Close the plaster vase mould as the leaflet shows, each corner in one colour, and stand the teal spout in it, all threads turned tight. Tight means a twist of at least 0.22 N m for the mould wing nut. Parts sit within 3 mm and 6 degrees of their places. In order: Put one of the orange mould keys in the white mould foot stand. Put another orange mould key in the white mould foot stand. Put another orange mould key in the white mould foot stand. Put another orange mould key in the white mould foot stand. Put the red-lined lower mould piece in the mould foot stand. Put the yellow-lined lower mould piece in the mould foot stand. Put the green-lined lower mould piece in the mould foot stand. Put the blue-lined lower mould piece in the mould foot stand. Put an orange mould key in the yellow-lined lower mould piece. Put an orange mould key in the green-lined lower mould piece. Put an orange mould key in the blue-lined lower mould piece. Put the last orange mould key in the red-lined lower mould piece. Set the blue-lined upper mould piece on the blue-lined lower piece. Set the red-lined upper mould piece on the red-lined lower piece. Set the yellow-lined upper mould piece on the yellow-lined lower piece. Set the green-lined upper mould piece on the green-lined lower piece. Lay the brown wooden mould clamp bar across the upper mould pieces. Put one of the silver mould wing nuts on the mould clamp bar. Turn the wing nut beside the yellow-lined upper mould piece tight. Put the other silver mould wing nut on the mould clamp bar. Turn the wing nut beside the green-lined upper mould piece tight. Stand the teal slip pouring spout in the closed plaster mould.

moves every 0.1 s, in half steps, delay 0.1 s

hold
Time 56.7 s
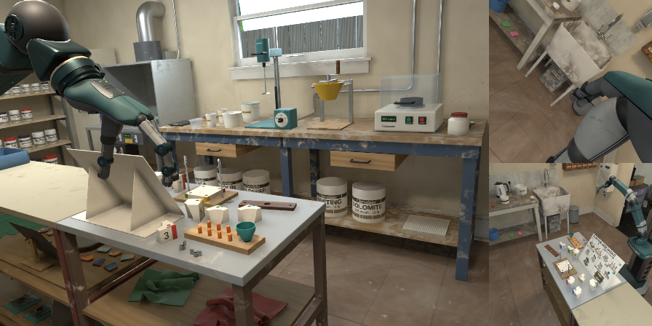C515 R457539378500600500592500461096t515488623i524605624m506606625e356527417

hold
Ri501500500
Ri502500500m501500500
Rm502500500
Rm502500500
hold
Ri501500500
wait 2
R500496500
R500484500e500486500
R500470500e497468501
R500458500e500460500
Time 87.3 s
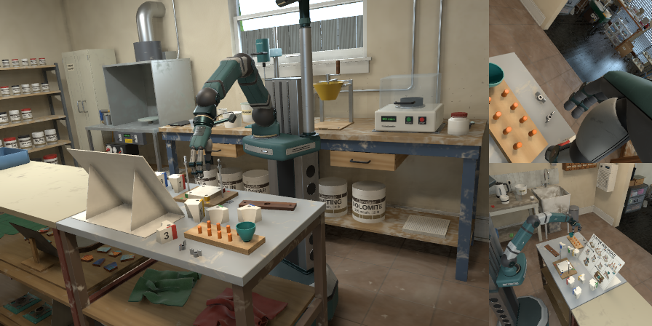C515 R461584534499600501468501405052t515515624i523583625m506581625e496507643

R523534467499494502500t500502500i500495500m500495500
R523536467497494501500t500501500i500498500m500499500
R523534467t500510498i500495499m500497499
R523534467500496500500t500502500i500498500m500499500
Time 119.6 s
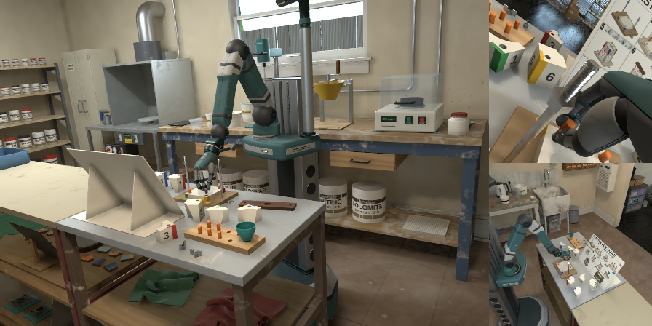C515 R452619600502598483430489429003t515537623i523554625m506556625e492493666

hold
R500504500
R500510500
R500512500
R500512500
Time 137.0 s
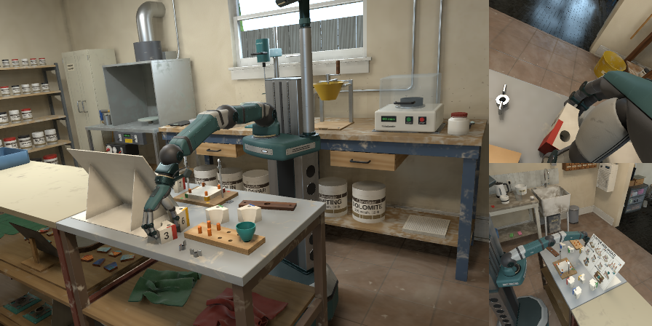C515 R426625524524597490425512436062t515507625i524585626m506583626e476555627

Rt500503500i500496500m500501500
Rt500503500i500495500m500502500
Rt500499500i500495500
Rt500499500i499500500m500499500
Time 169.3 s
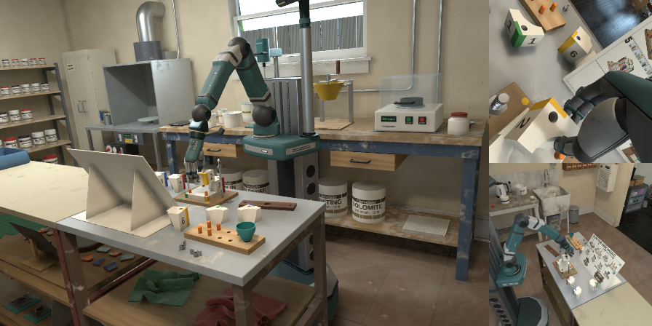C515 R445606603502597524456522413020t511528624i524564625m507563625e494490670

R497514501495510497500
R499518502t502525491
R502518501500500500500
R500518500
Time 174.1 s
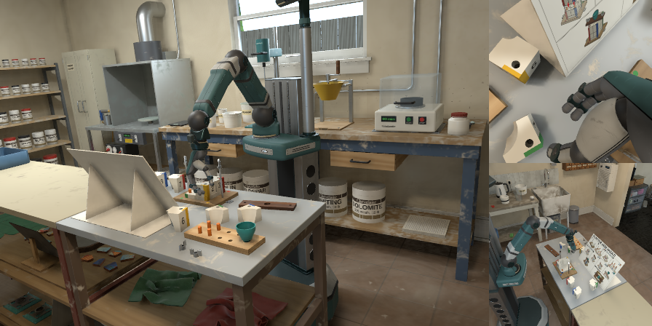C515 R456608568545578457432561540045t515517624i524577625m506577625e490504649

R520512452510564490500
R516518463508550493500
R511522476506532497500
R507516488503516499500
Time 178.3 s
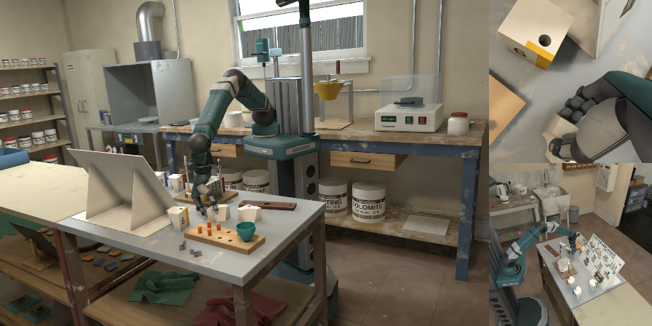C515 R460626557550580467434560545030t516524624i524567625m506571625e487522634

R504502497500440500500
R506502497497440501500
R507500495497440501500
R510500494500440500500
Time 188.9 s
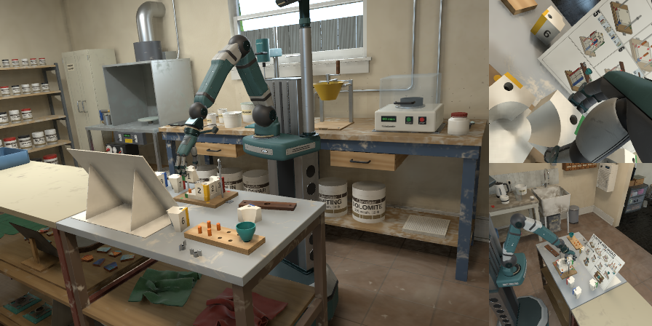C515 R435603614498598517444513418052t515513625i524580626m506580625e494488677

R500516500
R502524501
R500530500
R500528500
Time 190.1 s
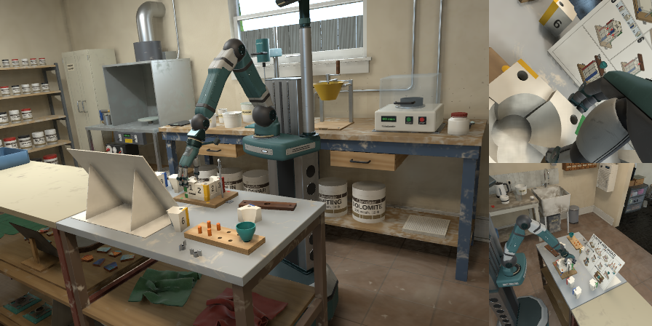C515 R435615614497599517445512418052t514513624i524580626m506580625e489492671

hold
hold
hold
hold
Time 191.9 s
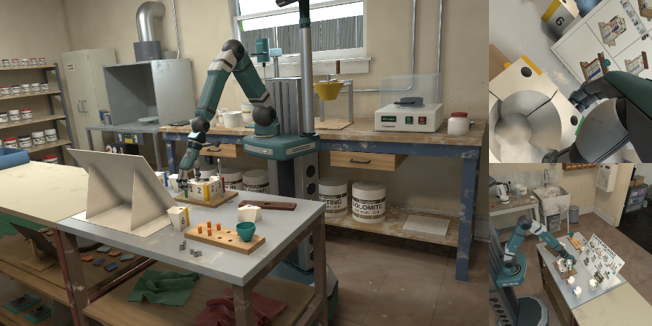C515 R436617614497599517445512418066t515506624i524588625m507588625e488492670

R500460500
R502466496499504497500
R509478484496512491500i500499500m500499500
R522486464493528480500
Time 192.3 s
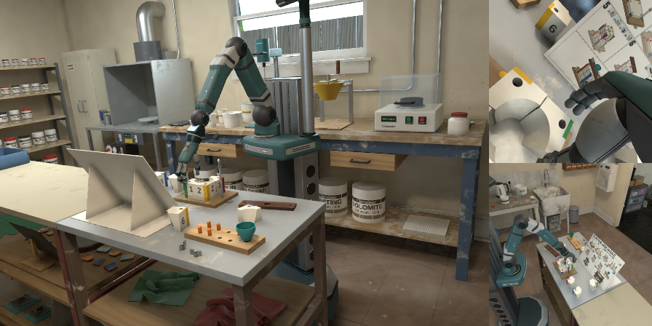C515 R436610613499599516443513419066t515506624i524588625m507588625e491490674

R533494448491542470500t500503500m500499500
R541504433490552465500t500508500i500497500m500497500
R544508424490556465500t500503500i500499500m500499500
R546508420491560466500t500508500i500495500m500495500
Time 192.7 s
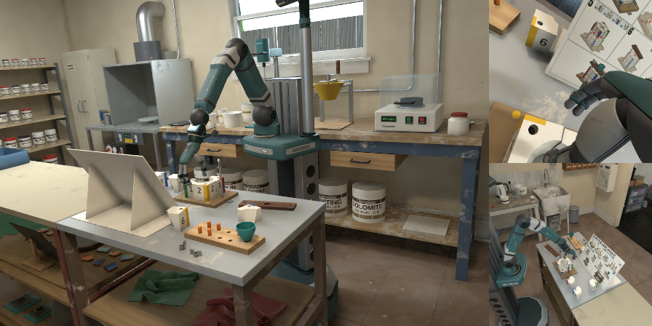C515 R444609601525597505423523440060t515511624i524585625m506585625e492491670

R547508418494562465500t500501500i500499500m500499500
R549508419498562467500t500499500i500498500m500499500
R551508423498562470500t500498500i500499500m500499500
R556506430502564471500
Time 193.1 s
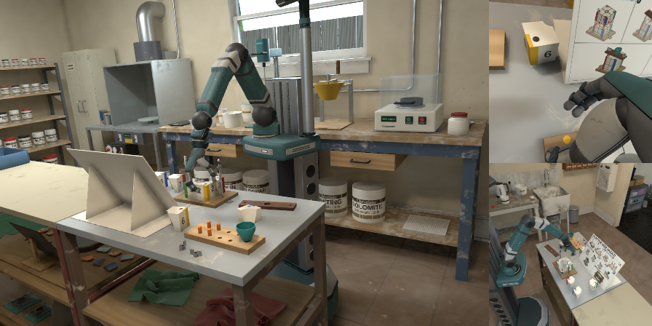C515 R455611583547587485412543479056t515512624i524583625m506584625e491496660

R561504438503566474500t500502500
R565502444506566476500t500507500i500497500m500497500
R567502448509566480500t500502500i500499500m500499500
R570500447511566481500t500508499i500495499m500495499
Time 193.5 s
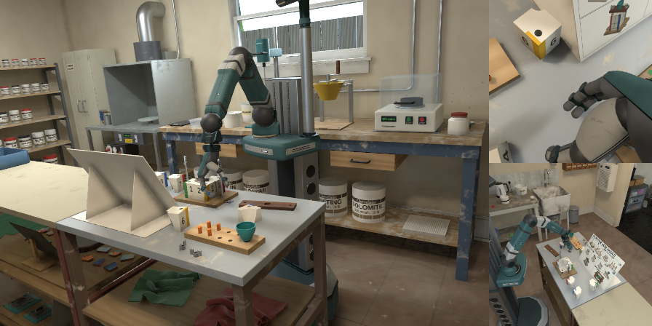C515 R467611570550579466420558517052t515514624i524582626m506582625e495501651

R569498444513566484500t500501500i500499500m500499500
R567500443514566487500t500504500i500498500m500497500
R560504449513558493500t500496500m500500501
R542512461509542496500
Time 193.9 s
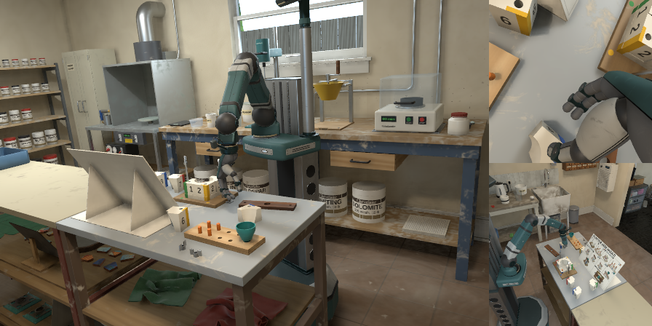C515 R483611556536578449451562561044t515519624i524579625m506578625e501506642

R524514477505526498500
R510508490
R502502496500502500500
Rm500500499
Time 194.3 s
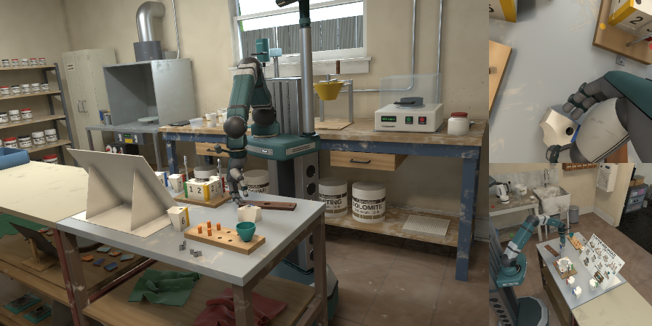C515 R488614551528580447462560570048t515515624i524578625m506579626e504511637

hold
R499508502
R499522502
R498534499
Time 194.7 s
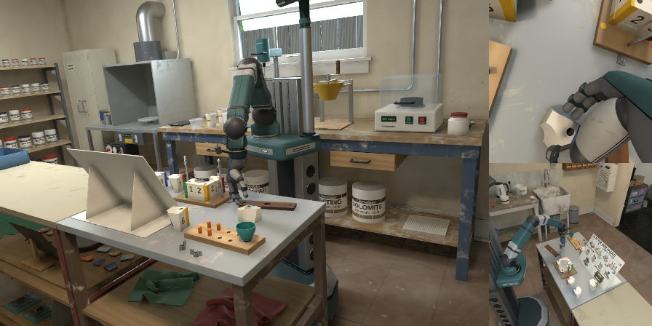C515 R488615551528580447462560570048t515515624i524578625m506579625e503512636

R498540499
R498538499
R499538502
R500528500
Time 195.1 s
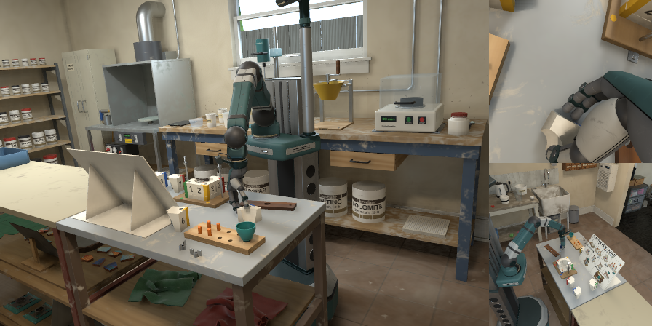C515 R487623551528580447462560570048t515515624i524578625m506579625e503516633

R500514500
hold
Rt500505500i500495500m500496500
hold
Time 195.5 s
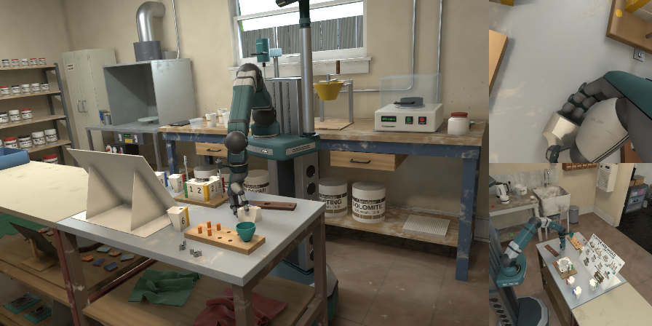C515 R487626551528580447462560570048t515515624i524578625m506579625e502517632

Ri500495500m500496500
Rt500504500i500495500m500496500
Ri500495500m500496500
Rt500503500i500495500m500499500
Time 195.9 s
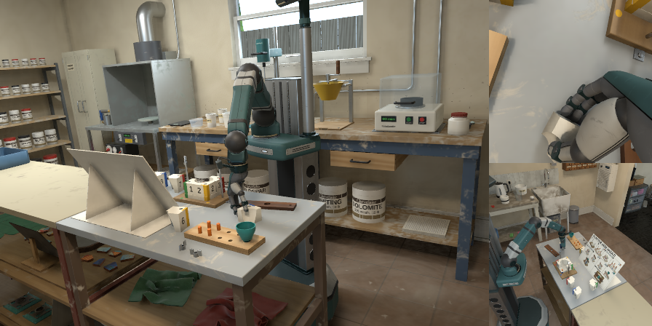C515 R487626551528580447462560570036t515521624i524571625m506573625e502517632

Rt500503500i500495500m500501500
Rt500504500i500495500m500502500
Rt500500501i500499500m500499500
Rt500503500m500498500
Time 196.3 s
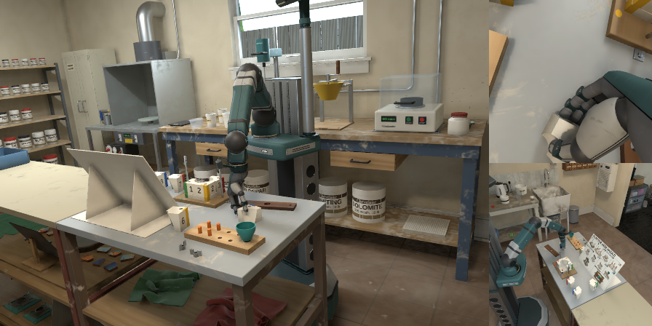C515 R487626551528580447462560570033t515522624i524567626m506574625e502517632

Rt500503499i500499499
Rt500505499i500497499m500497500
hold
hold
R497500496500486500500m500497499
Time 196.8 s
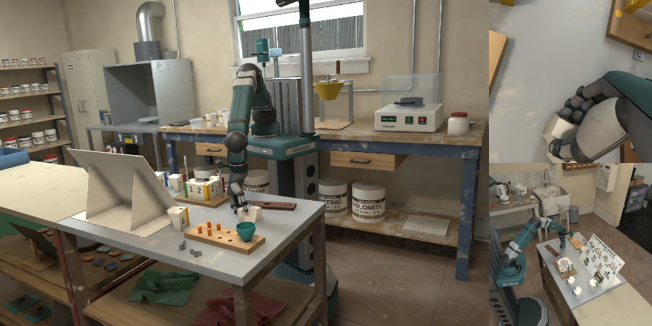C515 R487626551528580447462560570031t515523624i524566625m506572625e502517632

R495500493500470500500t500505499
R492500489500456500500
R493500487500448500500
R494502485500444500500i499497500
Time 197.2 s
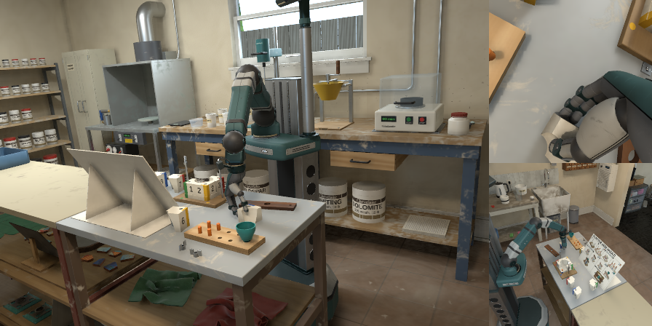C515 R487626550539580454449560562030t515523624i524566625m507570625e501519631

R497500485498442499500m500499500
R498500483497444501500
R499500486498448499500t501505499
R501502489500460500500
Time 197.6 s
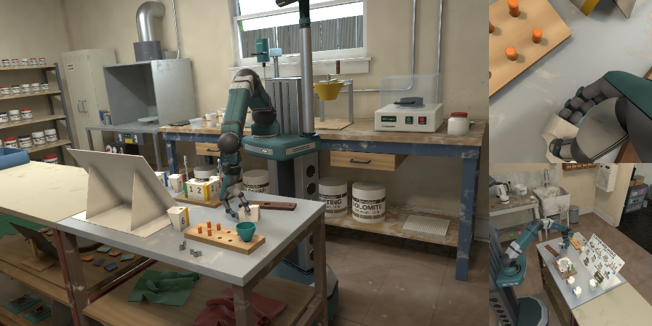C515 R487626547554580474428560534029t515523624i524566626m507570625e499523629

R502502492500474500500t501505499
R502500496500486500500
hold
hold
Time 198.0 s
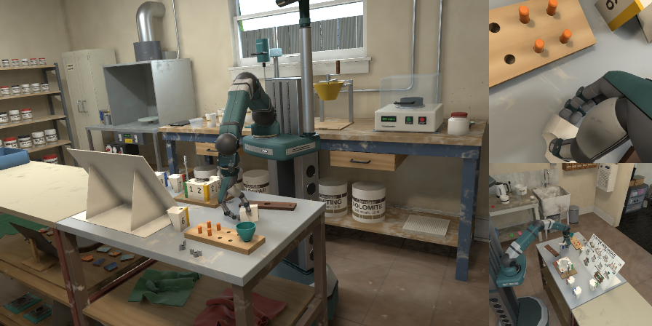C515 R487626546559580487422560518029t515523624i524566626m507570625e499525628

hold
hold
R501502498
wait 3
Rt500503500i500499500
Rt500501500i500499500
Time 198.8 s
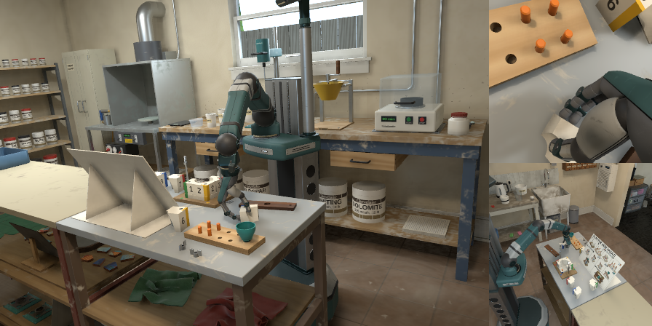C515 R487626546559580487422560518029t515523624i524566626m507570625e499526628

Rt500498500i500502500m500502500
Rt500496500i500505500m500505500
Rt500492500i500514500m500509501
Rt500493500m500506501
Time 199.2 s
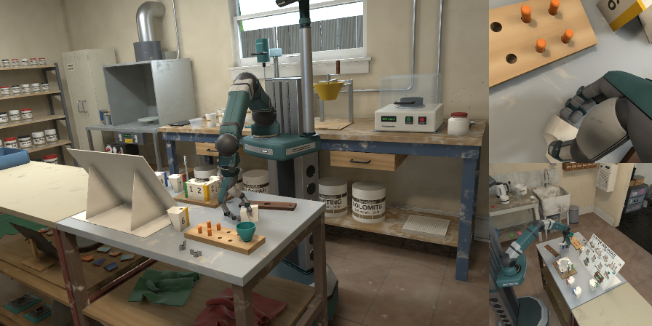C515 R487626546559580487422560518036t515520624i524569626m507573625e499526628

Rt500496500i500507500
Rm500501500
hold
Rt500501500i500499500
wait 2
R500490500
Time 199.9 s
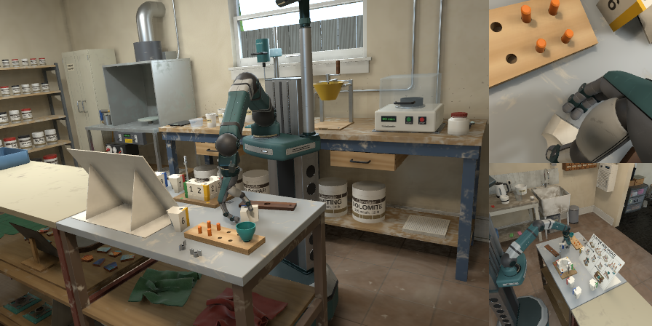C515 R487626546559580487422560518048t515515624i524578626m507578626e499526628

R499472502
R498460504503508499500
R493456508507522499500
R492458510513536498500m500499500
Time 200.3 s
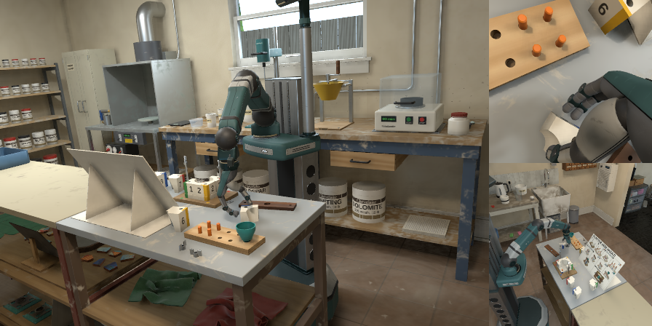C515 R487620547558580485423560522048t515515624i524578626m507578626e499523629

R498460512519548499500
R510468515522556501500t500503500i500498500m500498500
R525482513526558503500t500501500m500499500
R532494513528558506500t500503500m500498500
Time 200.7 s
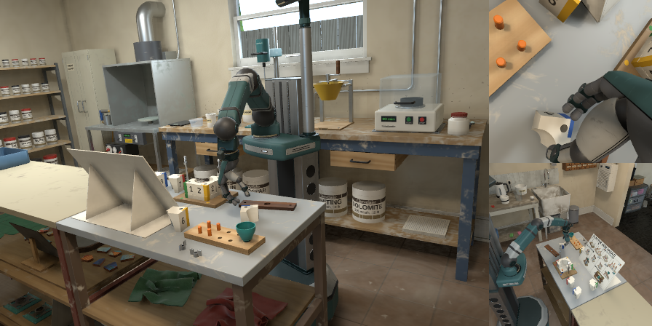C515 R487612549551583476438555557045t515517624i524577626m507577626e500522630

R532502513528556511500t500501500m500499500
R527504513527554513500i500499500
R526504512526552514500
R520508509522544514500
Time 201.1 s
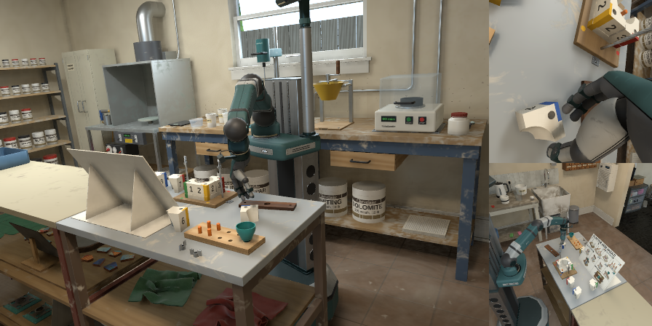C515 R493613552533591476466536587043t515518624i524576626m507576626e504527626

R515518506517530511500
R507518504510516508500
R502510501
R499502502
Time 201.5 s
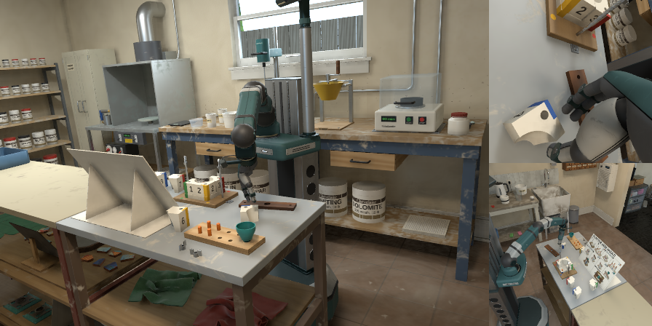C515 R496616553521596480482524595043t515518624i524576626m507576626e506534622

hold
R498500499500500500500
hold
hold
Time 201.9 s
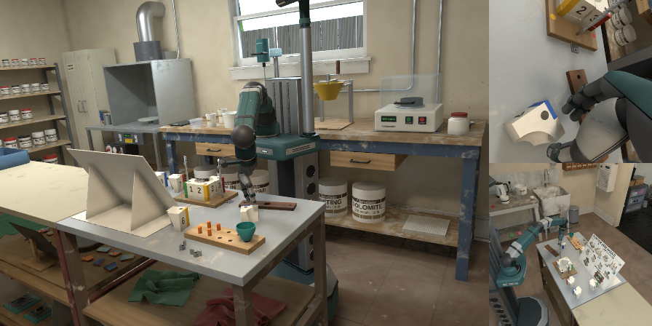C515 R496616553521596480482524595043t515518624i524576626m507576626e506535622

R499518502
R499536502
R500542500
R500536500
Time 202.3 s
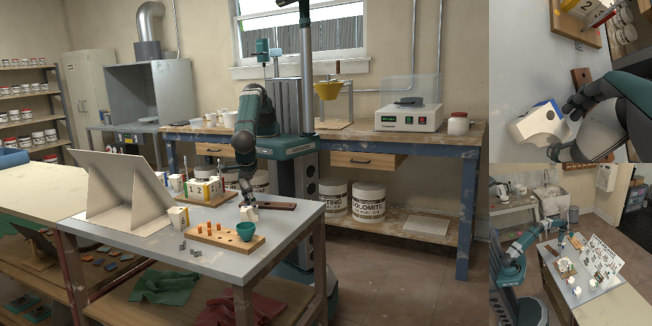C515 R495621553521596480482524595043t515518624i524576626m507576626e506536621

R499522502
hold
R500500500
Rt500505500i500494500m500495500
hold
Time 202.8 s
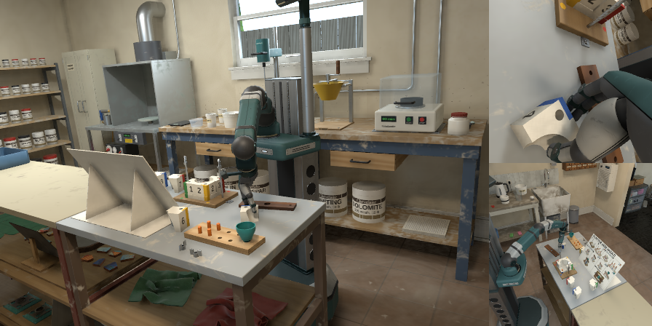C515 R495625553521596480482524595043t515518624i524576626m507576626e506539621

Rt500505500i500494500m500494500
Rt500504500i500498500m500494500
Rt500504500m500494500
Rt500504500m500494500
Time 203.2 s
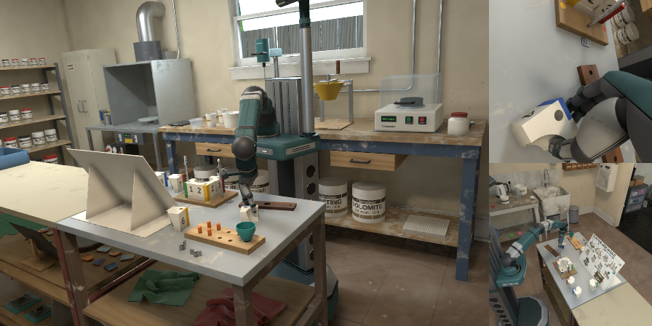C515 R495625553521596480482524595031t515523625i524570626m507569626e506539621

Rt500500499m500494500
Rt500499500m500494500
Rt500507499i500495499m500498499
Rt501519496i499490498m499495497
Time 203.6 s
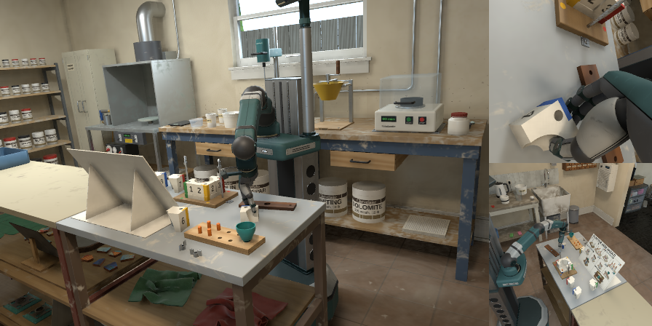C515 R495625553521596480482524595028t515523624i524570626m507563626e506539621

Rt502527492i499487497m499491495
Rt503527491i498487496m499489495
Rt504527491i498485496m500488495
hold
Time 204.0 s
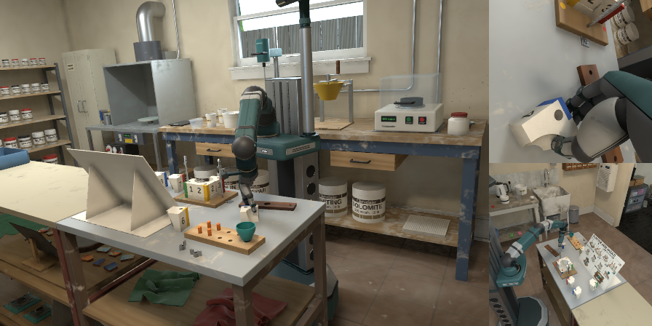C515 R496625553521596480482524595023t514527624i524568626m506563625e506539621

hold
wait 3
R498484504
R495464509
R490446526498502499500
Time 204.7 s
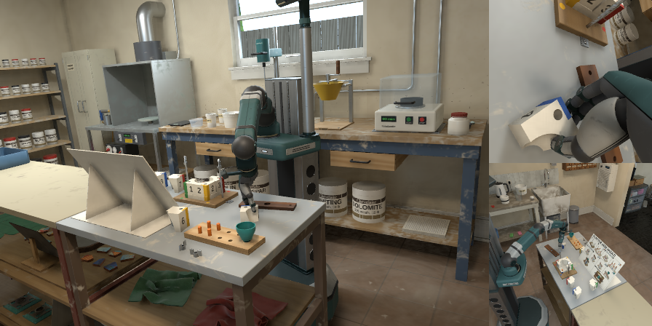C515 R495624553521596480482524595023t515527624i524567626m507563625e506538621

R486434547
R482428563498504499500
R479428571500506500500
R478428574500506500500
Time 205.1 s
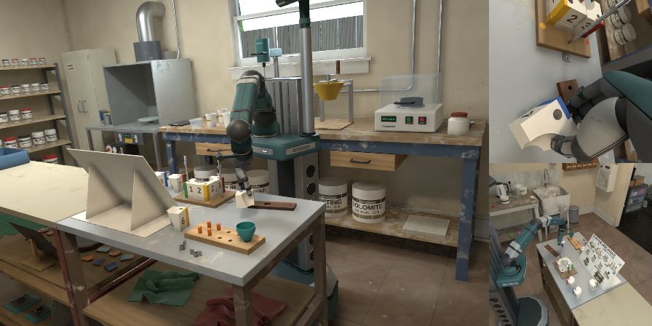C515 R492611562521595478484526595023t515527624i524567626m507563625e504521629

R479430575500506500500
R479430575500508500500
R479430575500508500500
R478432577500508500500
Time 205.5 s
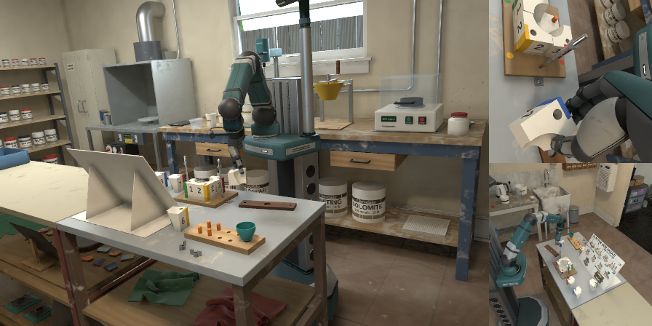C515 R487596579520595476489527596023t515527624i524567626m507563625e503504644

R477434576500510500500
R471438578500512500500
R466448579501514498500
R454468580501518498500
